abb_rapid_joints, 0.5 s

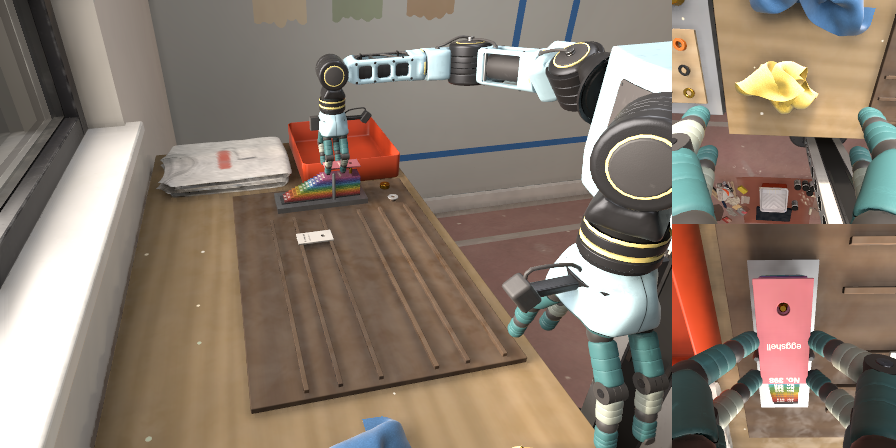R joints 54 78 -54 75 83 -88 -93, 447 -555 911, 0 0 -100, 3 100 0, 36, tips 19 -26 131, 19 26 131, -19 26 131, -19 -26 131. L joints 98 64 -79 114 -79 106 -38, 418 259 1072, 0 0 -100, 0 -100 0, 112, tips 19 66 131, 19 -66 131, -19 -66 131, -19 66 131. Torso joints 690. Base. Camera 704 509 1434, -20 -82 -54, -97 25 -1
T_ROB_R: MoveAbsJ [53.7,77.7,-53.9,74.8,82.9,-88.4,-93.3], vmax, fine, tool0;
T_ROB_R: g_MoveTo 35.6;
T_ROB_R: Set_thumb [18.5,-25.9,130.5];
T_ROB_R: Set_index [18.6,25.9,130.5];
T_ROB_R: Set_middle [-18.6,25.9,130.6];
T_ROB_R: Set_ring [-18.6,-25.9,130.9];
T_ROB_L: MoveAbsJ [98.3,64.0,-78.5,113.6,-78.8,105.8,-38.4], vmax, fine, tool0;
T_ROB_L: g_MoveTo 111.7;
T_ROB_L: Set_thumb [18.6,66.1,131.0];
T_ROB_L: Set_index [18.6,-66.1,131.0];
T_ROB_L: Set_middle [-18.6,-66.1,131.0];
T_ROB_L: Set_ring [-18.6,66.1,131.0];
Set_torso [690.1];
Set_base [0.0,0.0,0.0];

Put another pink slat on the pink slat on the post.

T_ROB_R: MoveAbsJ [51.4,77.0,-54.7,74.0,82.9,-85.1,-93.5], vmax, fine, tool0;
T_ROB_R: g_MoveTo 20.7;
T_ROB_R: Set_thumb [18.5,-20.8,129.4];
T_ROB_R: Set_index [18.6,17.7,128.5];
T_ROB_R: Set_middle [-18.6,17.8,128.6];
T_ROB_R: Set_ring [-18.6,-17.5,128.8];
Set_base [0.1,0.1,0.0];
